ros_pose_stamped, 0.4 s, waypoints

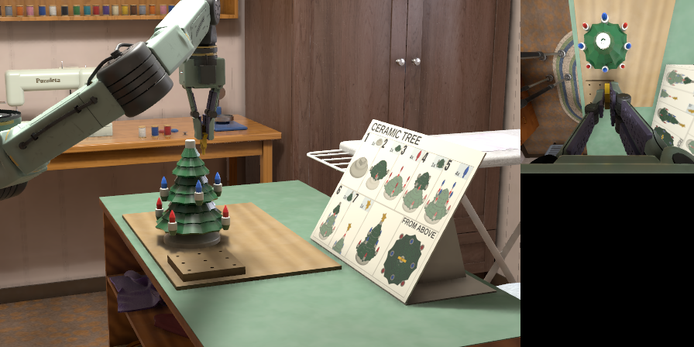R 657 33 266, 0 0 -100, 100 -10 0, 7. Base. Camera 61 -1482 535, 42 88 -22, 90 -43 0
pose: {position: {x: 0.6568, y: 0.0333, z: 0.2657}, orientation: {x: 0.741, y: 0.671, z: 0.000, w: 0.001}}
gripper: {position: 0.0074}
base: {forward: 0.0000, left: 0.0000, turn_left: 0.000}

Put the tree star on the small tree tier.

pose: {position: {x: 0.6577, y: 0.0925, z: 0.3040}, orientation: {x: 0.739, y: 0.674, z: 0.000, w: 0.002}}
gripper: {position: 0.0000}
